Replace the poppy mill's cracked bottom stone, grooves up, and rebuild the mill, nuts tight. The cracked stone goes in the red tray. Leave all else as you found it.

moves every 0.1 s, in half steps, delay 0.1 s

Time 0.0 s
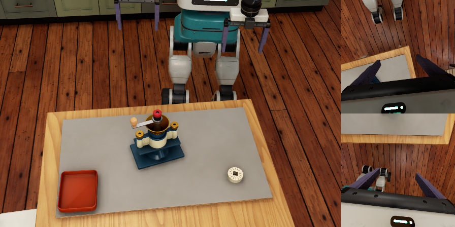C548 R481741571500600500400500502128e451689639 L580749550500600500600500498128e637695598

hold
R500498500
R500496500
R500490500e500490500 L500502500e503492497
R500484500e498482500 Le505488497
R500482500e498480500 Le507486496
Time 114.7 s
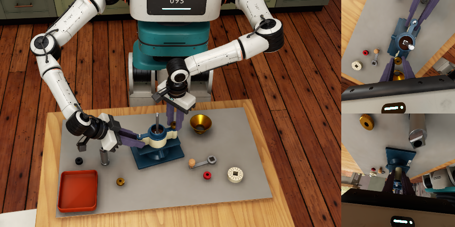C548 R488791472571566525467500594022e406725519 L516781482500600500417500556026e586692502

L500500500500392500500e500486502
L500500500498392500500
L500500500500392500500
L502500500500392500500
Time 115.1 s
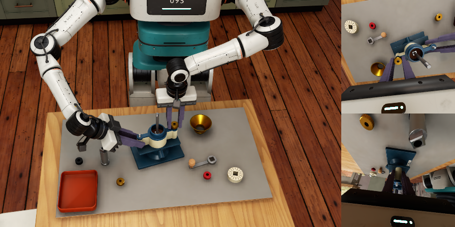C548 R488791472571566525467500594022e406725519 L516781482500600500403500477026e585690502

L502500500498394500500
L502500500500392500500
L502500500500392500500
L502500500498400500500e494486501
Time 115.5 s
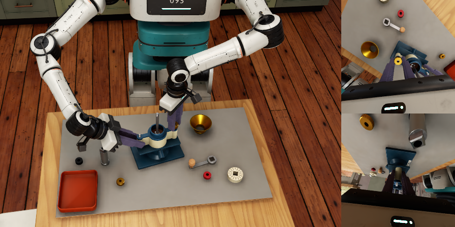C548 R488791472571566525467500594022e406725519 L516780482500600500451500413026e585689502

L502500500500438500500
L502500500500478500500
hold
hold
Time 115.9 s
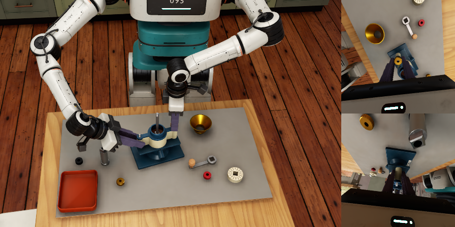C548 R488791472571566525467500594022e406725519 L516780482500600500498500400026e584687502

L502500500500498500510
L502500500500504500500
L502500500498544500500
L502500500498586500500
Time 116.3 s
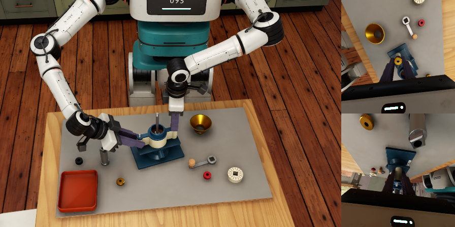C548 R488791472571566525467500594022e406725519 L516780482500600500493500400026e584687502

L500500500500606500500
L498500500500608500500
L500500500498608500500
L500500500498608500500
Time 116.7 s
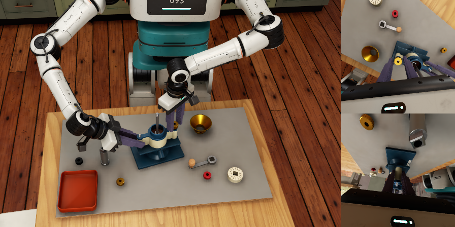C548 R488791472571566525467500594022e406725519 L516780482500600500424500435036e585690502

L500500500500606500500
L498500500500606500500e500502500
L500500500500608500500
L500500502500608500500
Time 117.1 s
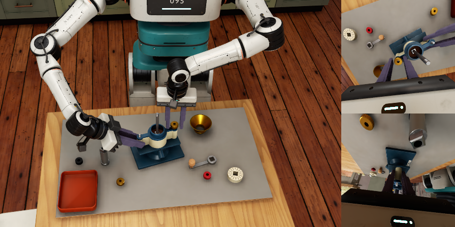C548 R488791472571566525467500594022e406725519 L516781482499600500400500501036e586691502

L500500500500606500500
L500500500500606500500
L500498500500608500500
L500500500498608500500
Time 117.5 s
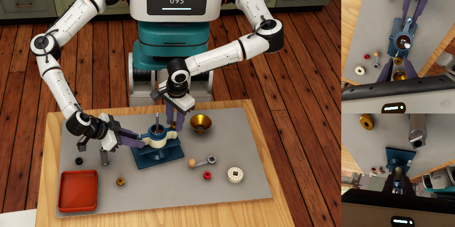C548 R488791472571566525467500594022e406725519 L516781482500600500441500581036e586693502

L500500500500606500500
L500500502500606500500e500498500
L500500500500608500500
L500500500500608500500
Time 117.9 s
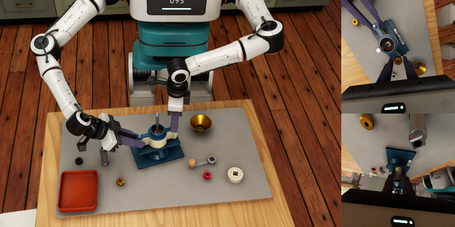C548 R488791472571566525467500594022e406725519 L516780482500600500519500598036e587694501

L500500500500606500500
L500498500500606500500
L500500500500608500500
L500500500500608500500
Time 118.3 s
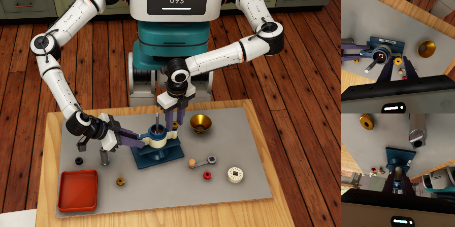C548 R488791472571566525467500594022e406725519 L516780482500600500585500553036e587695501

L500500500500606500500
L500500500500606500500
L500500500498608500500e500498500
L500500500498608500500
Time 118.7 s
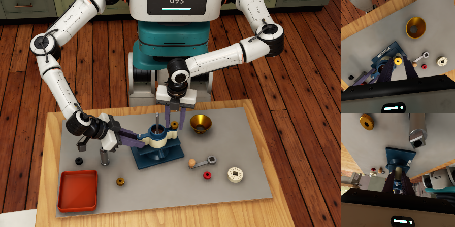C548 R488791472571566525467500594022e406725519 L516781482499600500597501474036e587697501

L500500502500606498500
L500500502500600498464
L500500500500566500500
L502500500500528500500
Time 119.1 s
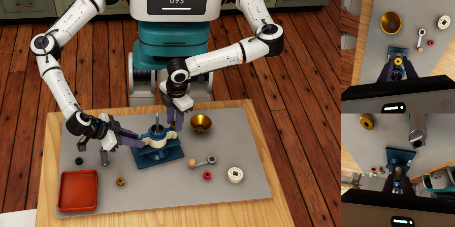C548 R488791472571566525467500594022e406725519 L516781482500600500552500415036e587697501

L500500500500508500500
L500500500500494500500
L500500500500454500500
L500498500500414500500
